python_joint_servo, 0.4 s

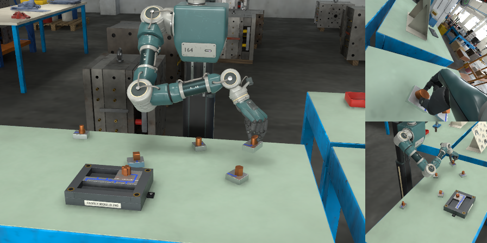R joints 48 1 -82 106 29 -76 34, 340 256 99, 0 -1 -100, 48 88 -1, 6, tips 15 31 124, 16 61 125, 7 44 64, -10 41 57, -21 41 52. Torso joints 746. Base. Camera 1720 230 698, -92 -15 -37, -17 99 1
arm.servo_j([0.834, 0.019, -1.423, 1.845, 0.509, -1.319, 0.594])
arm.gripper.move(0.006)
arm.move_thumb(0.015, 0.031, 0.124)
arm.move_index(0.016, 0.061, 0.125)
arm.move_middle(0.007, 0.044, 0.064)
arm.move_ring(-0.010, 0.041, 0.057)
arm.move_little(-0.021, 0.041, 0.052)
torso.move(0.746)
base.move(0.000, 0.000, 0.000)

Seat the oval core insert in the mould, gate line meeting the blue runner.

arm.servo_j([0.870, 0.083, -1.377, 1.921, 0.538, -1.363, 0.623])
arm.gripper.move(0.000)
arm.move_thumb(0.020, 0.070, 0.104)
arm.move_index(0.023, 0.023, 0.103)
arm.move_middle(0.007, 0.045, 0.062)
arm.move_ring(-0.010, 0.042, 0.057)
arm.move_little(-0.021, 0.041, 0.051)
torso.move(0.747)
